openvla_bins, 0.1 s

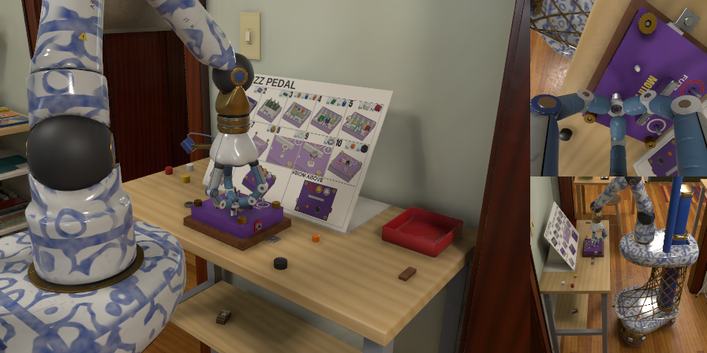R -60 56 945, -1 95 33, 66 -24 71, 16, tips 0 -18 132, 12 7 133, -14 7 132. Base. Camera 432, 0 -94 -34

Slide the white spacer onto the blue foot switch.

128 131 129 128 128 128 1 128 128 128 128 128 128 128 128 128 128 128 128
